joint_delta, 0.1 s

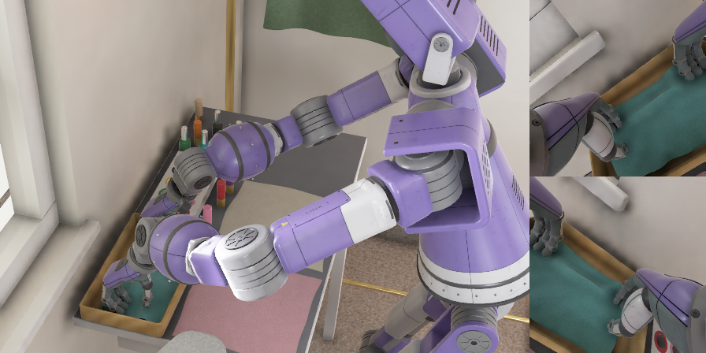R joints 65 2 -60 60 21 -72 51, 553 33 25, -20 -1 -98, 98 0 -20, 29, tips 15 25 124, 21 69 125, 4 69 125, -12 70 122. L joints 86 40 -100 76 56 -46 54, 554 212 25, -20 0 -98, -98 0 20, 29, tips 15 -25 124, 21 -69 126, 4 -69 125, -12 -70 122. Torso joints 495. Base. Camera 66 1254 1281, 17 -76 -63, -97 -25 4

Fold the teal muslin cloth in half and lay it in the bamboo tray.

R488510498532495484510501t500500500i500500501m500500501r500500500 L496515500529484493518501t500500500i500500500m500500500r500500500 B500500500
